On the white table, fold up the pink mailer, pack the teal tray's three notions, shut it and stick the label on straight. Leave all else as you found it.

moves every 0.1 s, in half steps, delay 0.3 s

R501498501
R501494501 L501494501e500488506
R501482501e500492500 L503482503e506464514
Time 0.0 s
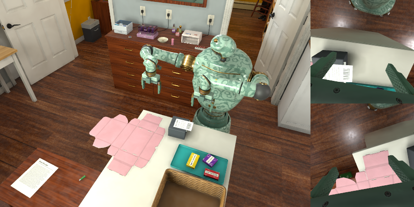C541 R491730542500600499588500453110e484692612 L571736503499600500589500454110e637678472

R501468504499500501500e501482501 L501466504499500501500e508442523
R501454504e503468503 L501454504e510432527
R501444504e504454501 L503444503e510428530
R501444501e506450500 L501444501e510432527
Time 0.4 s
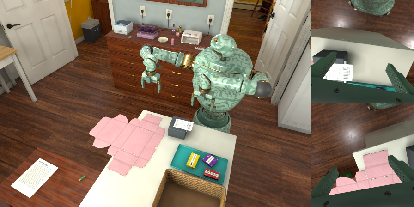C541 R492727542500600499588500453110e484691612 L571734503499600500589500454110e637675473

R500448500e506452500 L500448500e507440524
R500454500e506454500 L500456500e506448520
R501458501e506456503 L501458501e506452517
R500456500e504456501 L501456501e506452517
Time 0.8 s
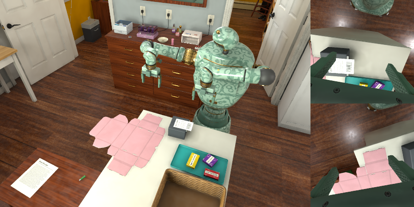C541 R492716543499600499588500453110e485683613 L571722504499600499589501454110e639660479

R500454500e506456500 L500454500e506452517
R501458499e506458500 L500460500e503456514
R501460499e506458500 L501460499e503456514
R500460500e504458501 L501460499e503456514
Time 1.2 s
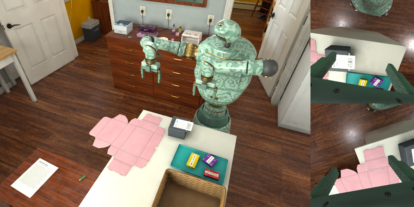C541 R492707543499600499588500453110e486673613 L571713504499600499589501454110e641649483

R500464500500500500500e504462501 L500464500e501460513
R500476500e503470500 L500476500501500499500e499470507
Le499484504
hold
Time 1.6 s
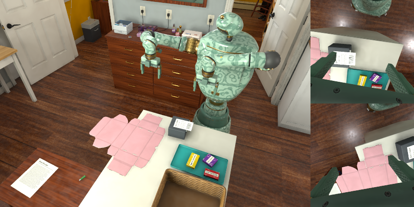C541 R492698542500600499588500453110e487664613 L571705503499600499589501454110e641640486

R500502500
R501496499500500500500
R501496501
L503494497499500501500
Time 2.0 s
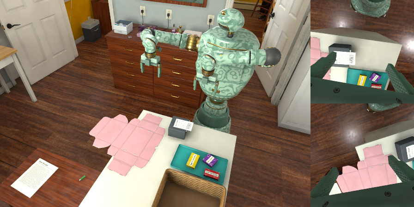C541 R491697542500600499588500453110e487661613 L571703503500600500589500454110e641636487

L516480479496502504500
R504500499500500500460 L531462458491504506500
R530504493500496500460 L547442437489504508500
R558510488500492500460 L557432424484506510500
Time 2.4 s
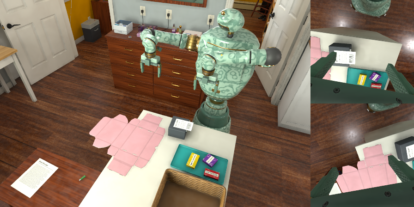C541 R491696542500600499588500453110e487660612 L572702502499600499589500454110e641636487

R584518479500486500460 L561426417484506510500
R599522475500484500460 L561426417484506510500
R608524473500484500470 L561424414483506511500
R611524473500484500500 L563424416483508511500
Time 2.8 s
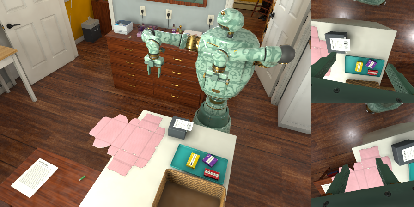C541 R499698540500600499590500457044e487660611 L582690489492599490587502450110e655632484

R613526473500482500500 L561424417483508511500
R613526473500482497500 L561426417483506508500
R612524471500482497500 L560424416482506510500
R611524473499482499500 L560424416483506511500
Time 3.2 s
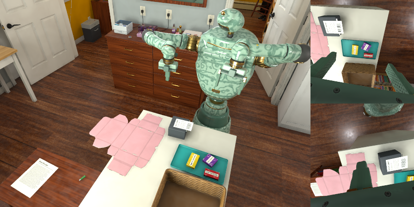C541 R521704534499600500595501468000e487658600 L594674471483596480584503446110e673630484

R613526473499482499500 L560424416483506511500
R612526471499484499500 L561424417483506511500
R612526471500484500500 L560422418483506511500
R612524471500482500500 L560422418483506511500
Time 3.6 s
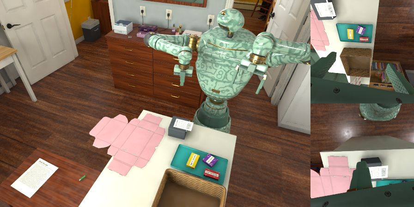C541 R544709528499600500598501480000e492655581 L607659453474592470581503441110e686632484

R612524471499482499500 L560422416482506510500
R609526471499482499500e574518413 L559424417482506510500
R601524474500484497500 L554428424484506510500
R588520478500486497500 L547436434484506510500
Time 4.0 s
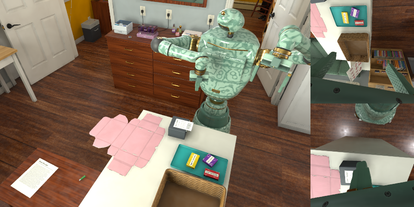C541 R568715522499600500600501493000e503654559 L620643435466585461578503437110e693634485

R567514482499490499500 L536450448487504507500
R547510488499494499500 L524466465491502506500
R524504493 L511482483
hold
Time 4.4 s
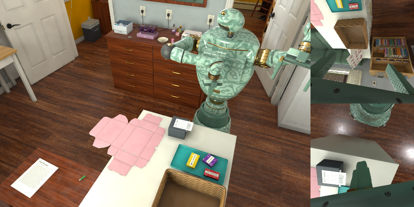C541 R587720517500600501600500504000e519657543 L631629419458578454574501433110e691633485

hold
L497498503
L499498501
hold
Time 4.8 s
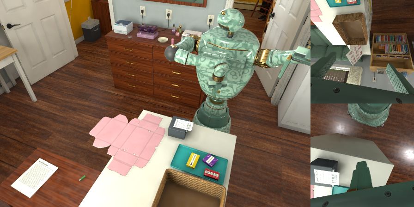C541 R592721515500600500600500505000e524658539 L633626416456576453574501433110e689633484

B500499501
B498495503
B496489507
B495483511
B493477515
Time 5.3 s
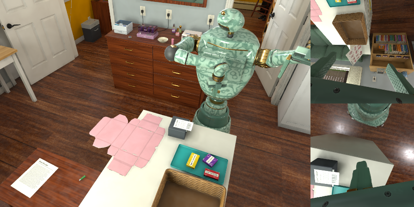C541 R592721515500600500600500506000e524658539 L633625416456576452574501433110e689633485

B491471518
R500500503 B490466521
B489461524
B487457527
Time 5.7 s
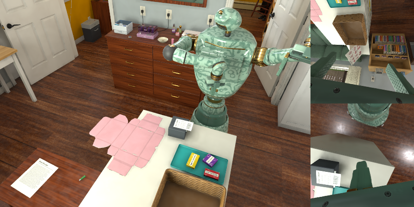C541 R589721519500600500600500508000e520658541 L633625421458576451576501435110e687633491

B486453530
B485449532
B485446534
B484444535
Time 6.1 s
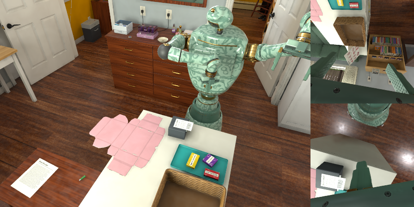C541 R582721528500600500599500515000e512658546 L633626433461576448580501441110e682633507

B484442537
B483441537
B483440537
B483441537
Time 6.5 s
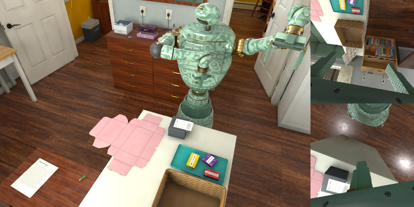C541 R572721540500600500597500525000e500658550 L631625451466576445586501449110e673633529

B484442537
B484443536
B484445535
B485448533
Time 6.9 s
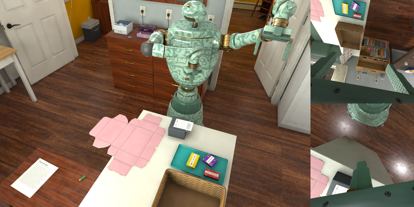C541 R558721552500600500594500535000e486658554 L627625470473576441591501458110e661633552

B486451531
B487454528
B487459526
B489464523
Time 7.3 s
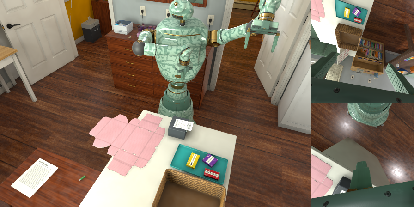C541 R545721562500600500590500545000e473658557 L622625487479576439595501468110e647633572

B491469520
B492474516
B493480513
B495486509
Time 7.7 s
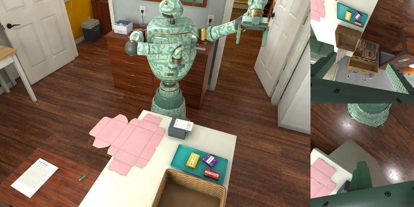C541 R534721568500600500586500551000e463658558 L617625499484576437597500475110e635633586

B498492505
B500496503
B502493504
B504486508
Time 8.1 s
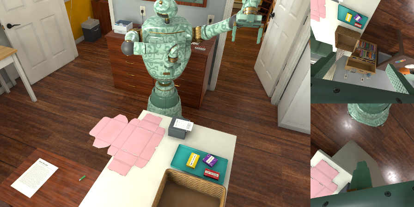C541 R528721571500600500584500555000e458658558 L614625506486576437598500479110e628633593

B506478514
B509470519
B512461524
B514454528
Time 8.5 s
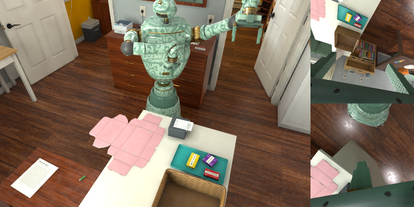C541 R527721570500600500583500556000e456658556 L614626506487576437598501481110e626633594

B516449532
B518444536
B520439539
B521435541
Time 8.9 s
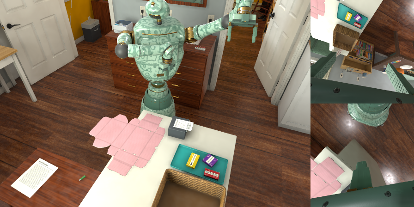C541 R517721566500600500579500561000e447658547 L608626507491576436599501487110e614633596

B522432542
B522430543
B523430544
B523431544
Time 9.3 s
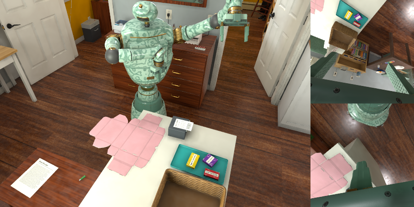C541 R502721556500600500572500570000e435658530 L599625509498576435600501498110e596633597

B522432543
B520435541
B519438538
B518443535
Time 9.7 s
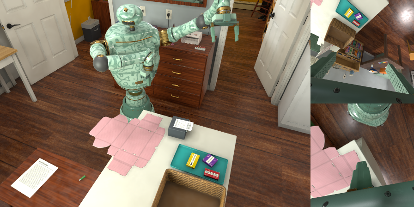C541 R486721544500600500562500578000e423658509 L588625508507576436599501511110e574633596

B517448532
B515454529
B512461525
B509469520
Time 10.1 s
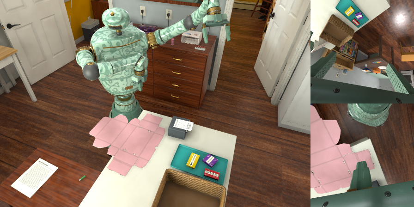C541 R473721530500600500553500585000e414658489 L578625507514576437598501522110e555633592

B507477514
B504485509
B502493504
hold
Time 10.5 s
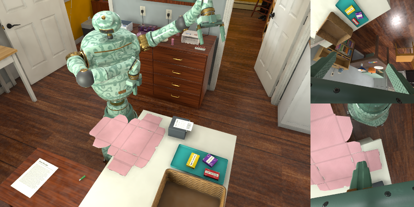C541 R466721521500600500547500589000e411658475 L572625505519576438596500529110e543633589

hold
hold
hold
hold
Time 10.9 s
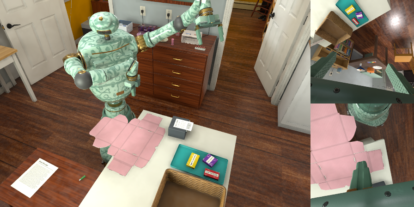C541 R464721519500600500545500589000e410658472 L571625505520576438595501531110e540633588

hold
hold
L479528496504506499460
L458558488510514499460
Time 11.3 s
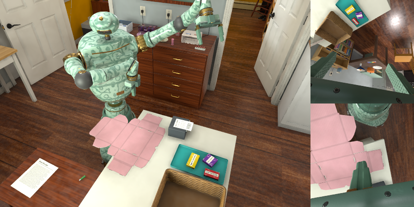C541 R465721519500600500545500589000e410658472 L571625505520576438595501531110e540633588

L441584483514520497460
L431598478517524497470
L425606478518524496500
L424606477520526497500
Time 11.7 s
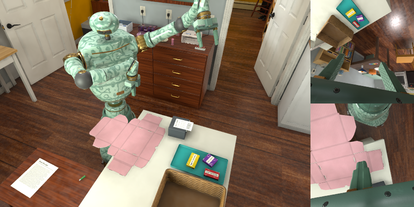C541 R465721519500600500545500589000e410658472 L567631504518578440596499527070e542635590

L422608478518526499500
L422608478518526499500
L425608478520526497500
L424606477520526497500e499522465
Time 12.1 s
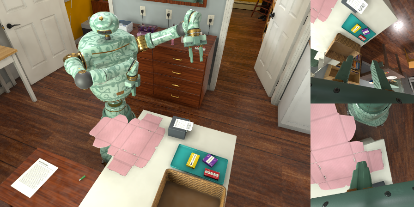C541 R465721519500600500545500589000e410658472 L552653499511585448599493510040e546643590

L424606477517526497500
L425606478517526497500
L425606481517526497500
R500502500 L427606480518524496500
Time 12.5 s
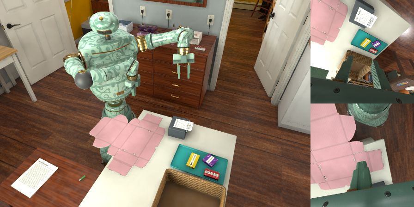C541 R465721519500600500545500589000e410658472 L537675494504591459599491490040e547649584

R500516503 L425604478518524496500
R500534503 L425604478520526497500
R501548504 L427604480518526499500
R501558504 L428604478517524497500
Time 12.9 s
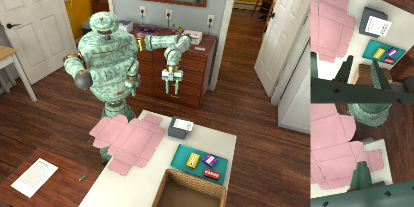C541 R465721519500600500545500589000e410658472 L521698490500596470595491471040e545656573

R503562506500498500500 L428604478517524497500
R501560507 L428604478517526497500
R501552504 L431596481516524496500
R501544504e504540501 L438586483513520496500
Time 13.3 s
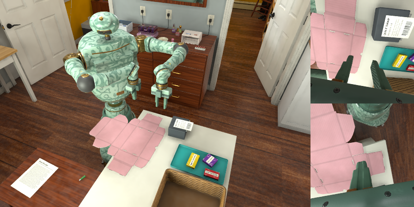C541 R465730520500600500545500589000e411664472 L506720485498599484588494453040e538665559

R501534504 L453566487511516497500
R500524503 L469546491507512499500
L484522496
R500502503 L493506499500502500500
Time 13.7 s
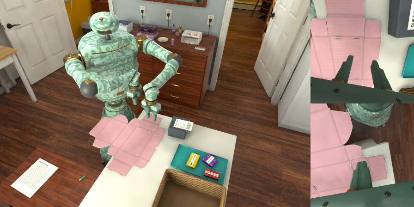C541 R466742520500600500544500590000e413673472 L491741481499600497579498438040e527676545

hold
hold
hold
hold
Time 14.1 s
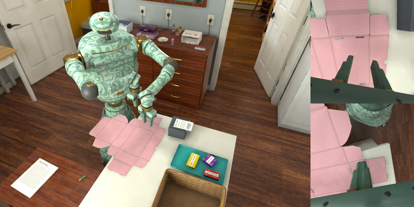C541 R466745521500600500544500590000e414676472 L487748480500600500575500434040e522681542

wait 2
R500500500
L501498501
hold
L499498501
R501514501 L499514501
R506538503 L497542500
R510564504 L499566501
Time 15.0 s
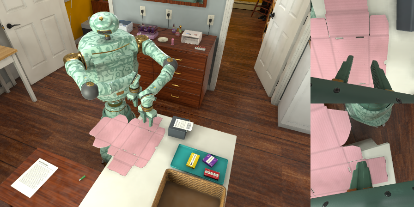C541 R466745521500600500544500590000e414676472 L487747480500600500575500434040e522680542

R513580507 L499576501
R511578509 L500570500
R508566506 L499558501
R504554504e497546511 L499548501
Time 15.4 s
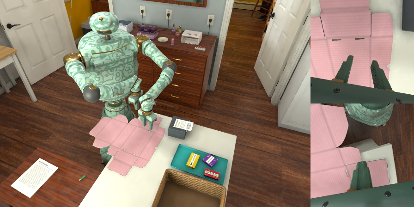C541 R468755521499600500545500590000e415681474 L487757480500600501575500434040e521685542

R501546501 L499544501
R500540500 L499542499
R500536500 L500540500
R499526501 L500528500
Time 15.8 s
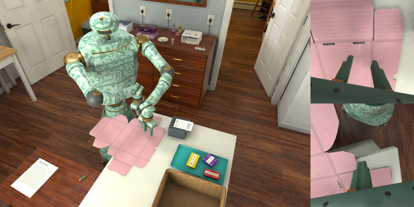C541 R469768522499600500545500590000e416692477 L487769480500600501575500434040e518693542

R499512501 L499518501
hold
hold
R500500494
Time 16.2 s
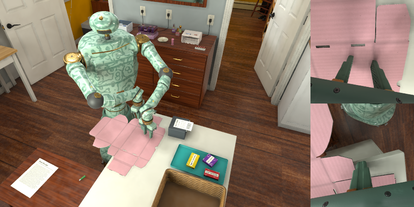C541 R469775522500600500545500590000e415698478 L487774479500600500575499434039e516697542

R497498491
R494498486
R493496484
R496486487494500503500
R497474489489500506500
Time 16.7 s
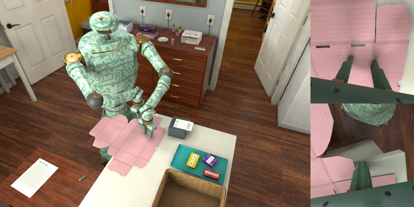C541 R469775522500600500545500590000e415698478 L487774479500600500575499434039e516697542

R497468486479500510500
R496468482470500513500
R493468473467500515500
R489468463466500517500
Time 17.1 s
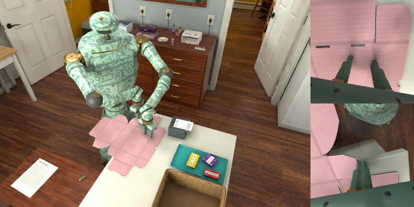C541 R468772520498600497544504589000e415695477 L487774479500600499575499434040e516697542

R481474449470498513500
R475484438476498510500
R471500430
R471516433
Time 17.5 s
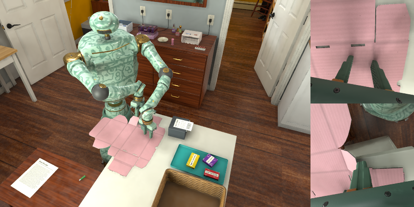C541 R466765517488596477543526586000e425685482 L487774479500600499576499435040e515697542

R474522445499500501500e459518470
R478530455
R485534467
R492532477
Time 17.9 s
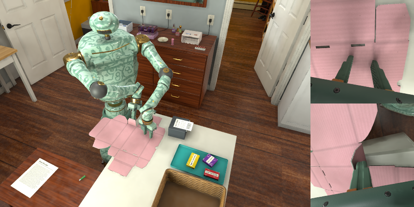C541 R460764504484593467541537583000e421681478 L487774479500600500576499435040e516697542

R494524486
R497516491
hold
hold
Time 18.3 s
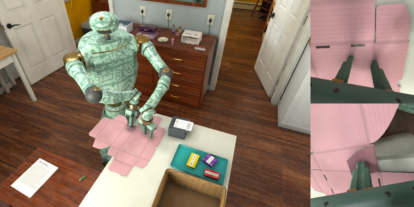C541 R457770497483593466541538583000e416686475 L487774479500600500576499435040e515697542

hold
R504484507
R508466517
R515460530
